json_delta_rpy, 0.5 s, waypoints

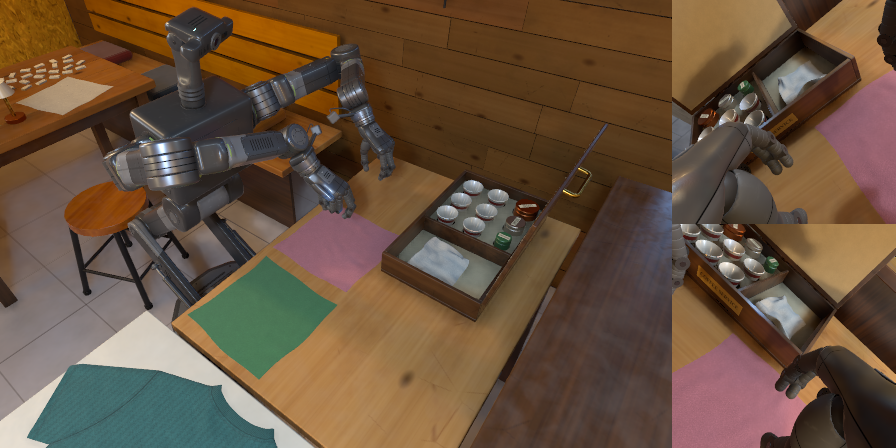R 463 84 133, -2 6 -100, 97 25 -1, 44, tips 15 17 124, 23 76 126, 6 76 125, -10 40 66, -21 39 60. L 442 284 134, 0 -6 -100, -100 4 0, 43, tips 15 -18 125, 24 -76 126, 7 -76 125, -10 -40 66, -21 -39 60. Base. Camera 1065 -606 899, -49 56 -67, 77 64 -2

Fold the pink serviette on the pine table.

{"right": {"position": {"x": -0.5, "y": 0.6, "z": -0.3}, "rotation": {"roll": -0.1, "pitch": -0.1, "yaw": 0.3}, "grip": 0.45, "thumb": {"thumb_x": 0.1, "thumb_y": -0.3, "thumb_z": 0.0}, "index": {"index_x": 0.0, "index_y": 0.1, "index_z": 0.0}, "middle": {"middle_x": 0.0, "middle_y": 0.1, "middle_z": 0.0}, "ring": {"ring_x": -0.1, "ring_y": 0.4, "ring_z": -0.2}, "little": {"little_x": 0.3, "little_y": 0.0, "little_z": 0.0}}, "left": {"position": {"x": -0.7, "y": 1.2, "z": -0.7}, "thumb": {"thumb_x": 0.1, "thumb_y": 0.2, "thumb_z": 0.0}, "index": {"index_x": 0.0, "index_y": -0.3, "index_z": 0.0}, "middle": {"middle_x": 0.0, "middle_y": -0.3, "middle_z": 0.0}, "ring": {"ring_x": 0.0, "ring_y": 0.0, "ring_z": -0.2}, "little": {"little_x": 0.3, "little_y": 0.1, "little_z": 0.1}}, "base": {"forward": -13.8, "left": -42.9, "turn_left": -5.9}}
